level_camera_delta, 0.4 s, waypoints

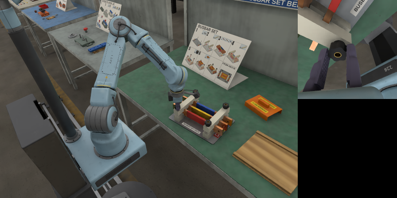R 57 719 789, 0 100 0, 1 0 -100, 29. Camera 824, -8 63 77, 99 12 0

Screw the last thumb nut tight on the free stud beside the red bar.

R500500500500500500513
